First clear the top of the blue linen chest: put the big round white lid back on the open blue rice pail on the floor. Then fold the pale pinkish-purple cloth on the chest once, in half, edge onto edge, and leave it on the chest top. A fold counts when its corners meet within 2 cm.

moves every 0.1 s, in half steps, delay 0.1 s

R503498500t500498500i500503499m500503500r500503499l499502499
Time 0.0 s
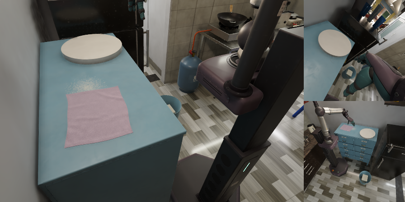C541 R488549433500600500460500591096t515488623i521606624m504606625r487607622l472604602e588474409

Rt499489495i501507497m500514496r498514495l497504497
Rt499483492i502506498m500514496r497514494l496504498
Ri502506497m500514495r497513494l496504498
Rt499492496i502506497m500514494r498513492l497504497
Ri501506496m500514493r499513492l498504497
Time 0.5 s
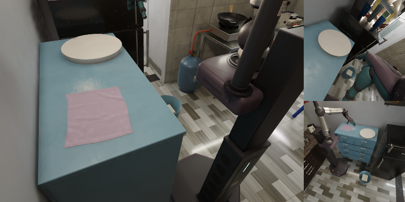C541 R488549433500600500460500591096t514472616i523612621m504623621r484623615l468608600e588474409

Ri501509495m501512493r499512491
Ri501510495m501508496r499510492l499504497
Ri501511493m500505498r499507494l499504497
Rm500504499l499504497
Ri500505496m500504498l499504497
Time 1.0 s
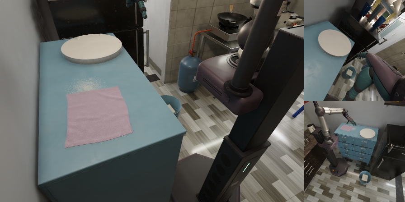C541 R488549433500600500460500591096t513471615i524625614m504639613r483640603l466613596e587474409

Rm500505497l499504497
Ri501505496m500505497l499504496
Ri501505496m500504497l499503496
Ri501505496m500504497l499503496
Ri500505496
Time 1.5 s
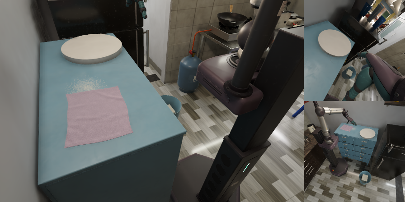C541 R488549433500600500460500591096t513471615i525628612m504646609r483640602l465617592e588474409

Ri500505496l499503496
Ri500505496
R506498500i501505496
Ri501505495l499503496
Ri501505495
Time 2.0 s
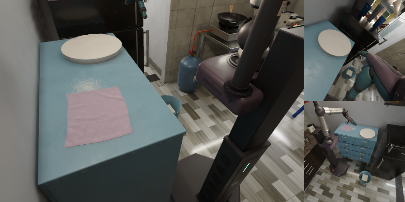C541 R488549433500600500460500591096t513471615i525634607m504648607r483640602l465618592e588474409

Ri500505495
Rl499503496
Ri500505495
Ri501504495
R497506503500502500500
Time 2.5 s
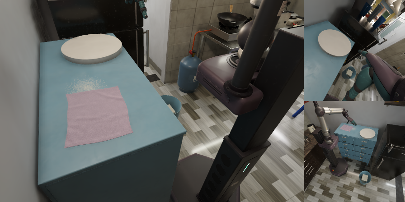C541 R488549433500600500460500591096t513471615i526639602m504648607r483640602l464619591e588474409

R473532518500508500500l499503496
R444560536500514500500i500503496
R423582552500518500500
R413594558500520500500l498503496
R411596559501520502500
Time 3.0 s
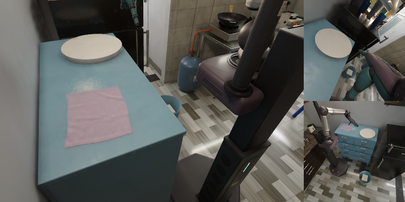C541 R480558438501600500466500594096t513471615i526639602m504648607r483640602l464619590e578475410

R413596561501522502500
R413596561500522503500l499503496
R411596559500520503500
R411594559501520502500l499503496
R413592558501518502500l499503496
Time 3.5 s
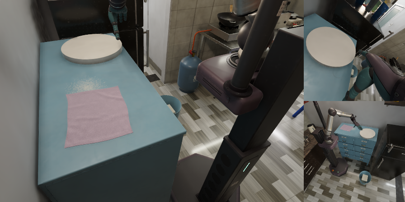C541 R461577450500600500480500598096t513471615i526639602m504648607r483640602l463620589e552485413

R414586557501518502500
R416580555501516502500l499503496
R416574555501514502500
R422566550500510500500
R446546535
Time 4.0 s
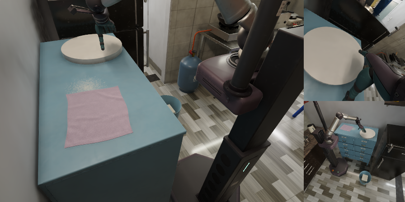C541 R444593461501600500491500600096t513471615i526639602m504648607r483640602l463621588e531503418

R471526519500504503500
R492508506500502503500
hold
hold
hold
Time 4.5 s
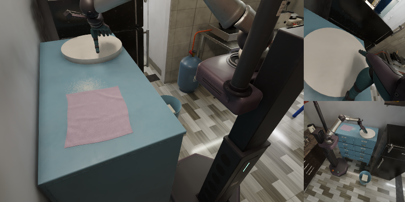C541 R438598465500600500493500600096t513471615i526639602m504648607r483640602l463621588e524512421

R504518499
R504536499
R506552498
R504554499
R504546499
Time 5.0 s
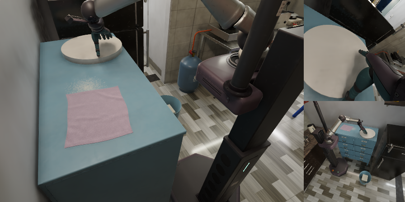C541 R438603465500600500493500600096t513471615i526639602m504648607r483640602l463621588e523514421

R508536501
R526524509
R548516520
R566510528t501500500m499494506
R577506532i501504495m497490510r501500500
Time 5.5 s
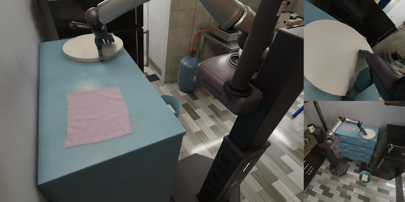C541 R442609466500600501493499600096t513471615i526640602m506652603r483641602l463622588e522515421

R581506531m495489511
R580506529t498500500m494488511r501499501
R572506526t495501500m493488511r500499500
R561504522
R543488514
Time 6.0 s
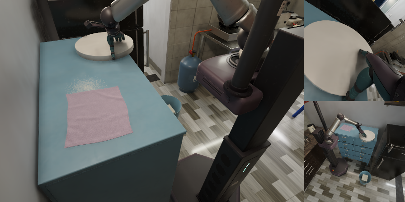C541 R455608472499600502492498600096t511471615i526641601m502650605r484640602l463622587e528506421

R526470507e524476516
R514452501
R508444501t494502500i500502498m507503496r499501500
R504454499t496501500m510505494
R504470499i500501499m505507493
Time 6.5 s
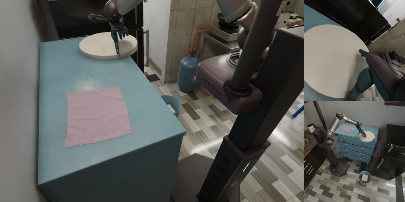C541 R459602474500600500493500600096t506472614i526641600m503644611r483641602l463622587e533501423

Ri500499501m499502498
hold
Rt501500500
Ri500498501
R506498500498502501500t509519510i497482515m499477515r504474516l504493508
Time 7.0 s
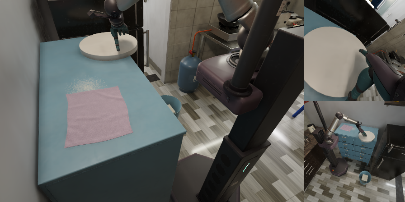C541 R459599474500600500493500600096t506472615i526640601m505648607r483641602l463622587e535500423

R523490515490510506500t509527510i495448525m499446519r505454520l510474520
R541482530479518512500i495450521
R559476545471526519500t503516502
R565476550467530520500t501509501i499484501m500489500r500486501l501491504
R567480551466532521500i500495500m500489500r500488500l500488502
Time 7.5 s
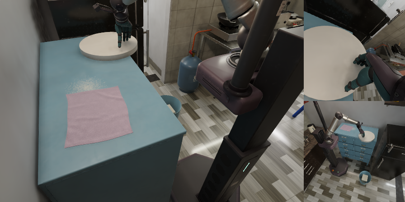C541 R464597478493599490502511599075t515501626i521587625m504595626r488595622l473595607e539497427

R564484551466532521500t500504499i500495500m500489500r500489500l500489502
R564488551466532521500t500506499i500497500m500490500r500495500l500495500
R563490549466532521500t500508499r500496500l500499500
R561496548466532521500t500501500i500498500m500498500
R558500548466532521500t500512499i500492499m500495499l500499500
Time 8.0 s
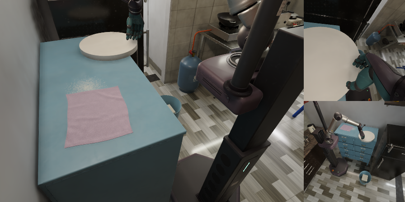C541 R475595487475592470520535592055t516511624i521580625m504581626r488582622l473584609e550492437

R553504547466532521500t500504500i500498500m500498500
R549508545466532521500t500514498i500494499m500496499
R545516544464532522500t499497500i500505500m500502500
R539520540464532522500i500504500
R532526538464532522500
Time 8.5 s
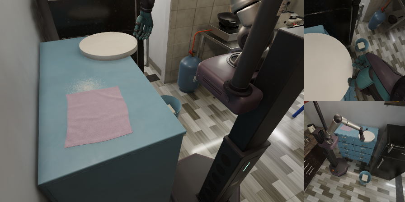C541 R484597497453577457533561572048t515516624i521579625m504579625r488581622l473583609e561493450

R524530535466532521500
R516534534466532521500
R509538532466534521500
R502538527466534521500
R498538525466532521500
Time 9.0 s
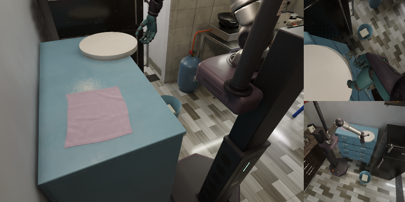C541 R486602503435560453536578551052t514514624i521580625m504580625r488581622l473583609e565498460

R490534522466532521500
R484532521466532521500
R476526515464532522500e524554556
R472520513467532523500
R478512508474524516500
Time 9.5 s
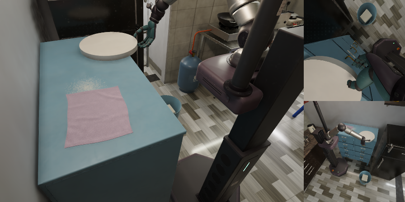C541 R482608507418539457532592523052t514514624i521580625m504580625r488581622l473583609e568507471

hold
hold
hold
hold
R493500495497498515500t501505500i500495500m500495500r500495500l500495500
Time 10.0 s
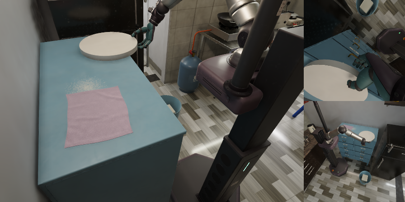C541 R480609508413531461528595512052t514514624i521580625m504580625r488581622l473583609e570511476

R484504490492498531500
R477506488488498542500t500505500i500495500m500495500r500495500l500495500
R476506487486500548500t500504500i500496500m500495500r500495500l500495500
R476502487487500550500t500504500i500496500m500495500r500495500l500495500
R474502485486500551500t500504500i500496500m500495500r500495500l500495500
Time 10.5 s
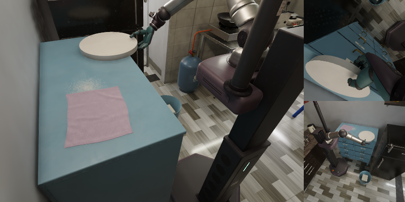C541 R475609506409509459507600506039t515520624i521573625m504573625r488574622l473575609e577519482

R476500487486500551500t500504500i500496500m500495500r500495500l500495500
R477500488486502548500t500504500i500496500m500495500r500495500l500495500
R485496492490502535500t500504500i500496500m500495500r500495500l500495500
R493494495494502521500t500504500i500496500m500495500r500495500l500495500
R499492498t500504500i500496500m500495500r500495500l500495500
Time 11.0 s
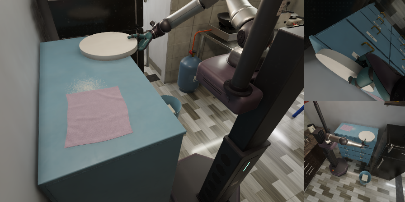C541 R471608504411478460478597497026t515525624i521567625m504565625r488566622l472568609e587537492

R503494497t500504500i500496500m500495500r500495500l500495500
R504492499t500505500i500496500m500495500r500495500l500495500
R504492499t500505500i500496500m500495500r500495500l500495500
R504490499t500505500i500496500m500495500r500494500l500495500
R504490499t500505500i500496500m500495500r500494500l500495500
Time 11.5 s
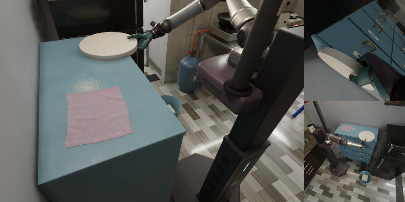C541 R471607504411476461475597496012t515532624i521561625m504558625r488558622l472560609e589539492

Rt500505500i500495500m500495500r500494500l500495500
Rt500505500i500495500m500497500r500495500l500496500
R503496497t500505500i500495500m500500499l501500500
Rt499500500i500495500
Rt500507498i500497499m500497499r500498499l500499500
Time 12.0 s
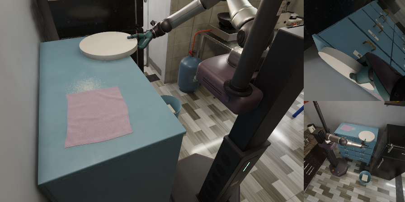C541 R471606504411476461475597497002t515537625i521555626m504554625r487551622l472555609e589538492

Rt502519492i500491496m501493498r500496498
Rt504531485i499486492m501490496r501495498l500498499
Rt504533483i499484492m501490495r501495498l501497499
hold
R502498496l500499500
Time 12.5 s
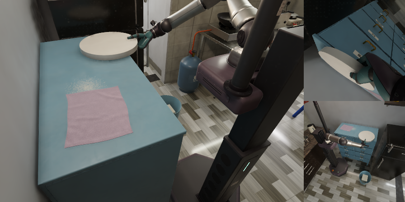C541 R471606504411476461475597497000t516539624i523553625m504552625r487550622l473553609e589538492

Rr501495498
hold
R502496499
hold
hold
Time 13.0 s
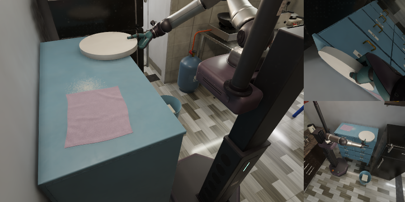C541 R471606504411476461475597497000t517539624i524553625m504552625r488550622l473553609e589538492

R513476502498498501500i496484493l501499500
R528456508498500504500
R558446519497506505500
R587450526497516505500t500533483i491483491
R615464537498528504500
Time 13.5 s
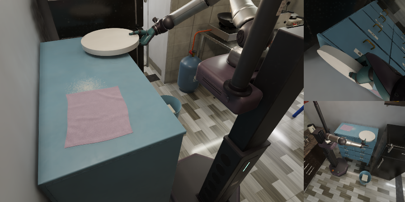C541 R475600506411475462474597496000t519538624i528552625m504551625r488549622l474553609e592535491

R631478541500536503500
R640488545500540503500e641488472
R644492543500542503500e641496465
R644494543500544503500e640502458
R644496543501544502500t500532484i495481491l499499500e635504449
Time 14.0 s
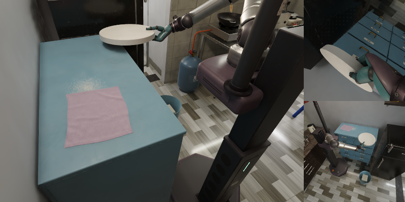C541 R503597516404474488473596503000t518539624i525554625m504551625r488548621l474552609e622529485

R642498545501544502500
R639502547498544501500
R632516551500542503500
R626534556500542503500
R610558562501540502500
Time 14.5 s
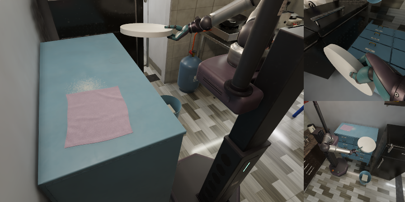C541 R527598526404474513475596511000t517540624i520555625m504551625r488547621l473551609e640530476

R595578566500538500500
R581594568500536500500
R571604568498534501500
R565608568501532502500t500531484i499481491m501490495r500499500l500499500
R564610569501532502500
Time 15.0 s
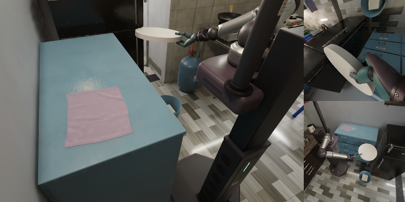C541 R545614541411474536478596516000t517540624i520555625m504551625r488547621l473551609e654549472

R562610568501532502500
R564612569500532500500
R562612568500532500500
R561612569500532500500
R561612569500534500500
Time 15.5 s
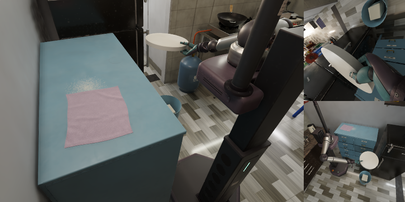C541 R558636556420474554482596521000t517539624i523554625m505552625r488548621l473550609e657575468

R558606566501532502500
R544578546501524502500
Ri497480490r501497499l500499500
R511516509
hold
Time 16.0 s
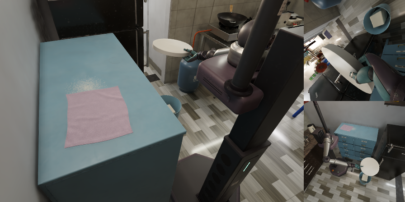C541 R567652567430473566486596524000t517540624i520554625m505552625r488547621l473550609e653594465

Ri500482492r500499499l500499500
hold
hold
Rt497532484i493481490
R497496497i492481490l501498499
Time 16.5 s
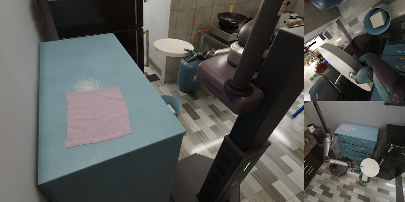C541 R567653567430474567486596523000t519538624i526553625m505550625r488547621l473550609e653595465

R496496498
Ri498482491l499500500
hold
Ri500483492m500490494r500500501l499500500
Rt500531485i501484493r500499499
